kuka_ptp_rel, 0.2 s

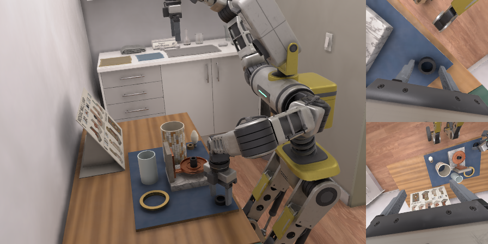R joints 167 31 -145 67 -36 115 -163, 369 -304 1318, 0 0 -100, 0 100 0, 110. L joints 104 39 -127 128 -99 61 -61, 315 148 834, 0 0 -100, -52 85 0, 62. Torso joints 384. Base. Camera 531 1052 1551, -11 -90 -42, -99 15 -8

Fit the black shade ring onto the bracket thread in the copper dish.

L: PTP_REL {A1 -0.51, A2 -0.21, A3 -0.20, A4 -0.26, A5 -0.57, A6 -0.27, A7 0.22}
